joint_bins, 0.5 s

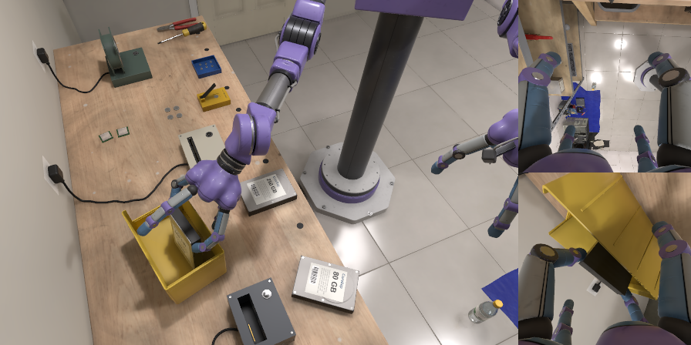R joints 62 9 37 -4 -71 -32, 925 -492 1022, 56 -48 -68, 65 76 0, 95, tips 0 -57 178, 116 0 177, -1 57 179, -116 0 177. L joints 84 -10 30 114 152 -153, 780 132 1177, 0 2 -100, -15 -99 -2, 195, tips 0 110 179, 110 0 179, 0 -110 179, -110 0 179. Camera 1273 -239 1787, -57 -12 -81, -20 98 -1

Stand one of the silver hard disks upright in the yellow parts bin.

144 129 97 118 146 127 105 128 128 128 128 128 128 129 128 128 128 128 128 128 128 128 128 128 128 255 128 128 128 128 128 128 128 128 128 128 128 128
